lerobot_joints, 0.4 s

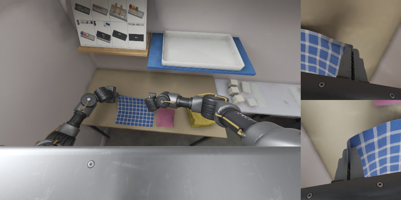R joints 46 8 -89 77 -26 -66 28, 546 -8 880, 59 1 -81, -80 9 -59, 2. L joints 16 23 -23 87 -30 -55 -38, 584 256 893, 55 -8 -83, 83 -6 56, 2. Torso joints 942. Base. Head 0 60. Camera 117 0 1620, 50 0 -87, 0 -100 0
{"right_j1.pos": 46.2, "right_j2.pos": 7.9, "right_j3.pos": -89.3, "right_j4.pos": 76.8, "right_j5.pos": -25.7, "right_j6.pos": -66.1, "right_j7.pos": 28.0, "right_grip.pos": 2, "left_j1.pos": 15.7, "left_j2.pos": 22.8, "left_j3.pos": -23.1, "left_j4.pos": 87.1, "left_j5.pos": -30.1, "left_j6.pos": -55.0, "left_j7.pos": -38.1, "left_grip.pos": 2, "t1.pos": 941.6, "forward.pos": 0.0, "left.pos": 0.0, "turn_left.pos": 0.0, "pan.pos": 0.1, "tilt.pos": 60.0}

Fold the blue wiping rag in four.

{"right_j1.pos": 48.1, "right_j2.pos": 5.3, "right_j3.pos": -91.0, "right_j4.pos": 65.8, "right_j5.pos": -22.3, "right_j6.pos": -57.5, "right_j7.pos": 25.1, "right_grip.pos": 0, "left_j1.pos": 21.9, "left_j2.pos": 20.3, "left_j3.pos": -26.7, "left_j4.pos": 74.5, "left_j5.pos": -25.1, "left_j6.pos": -49.3, "left_j7.pos": -42.5, "left_grip.pos": 4, "t1.pos": 941.6, "forward.pos": 0.1, "left.pos": 0.0, "turn_left.pos": 0.0, "pan.pos": 0.1, "tilt.pos": 60.0}
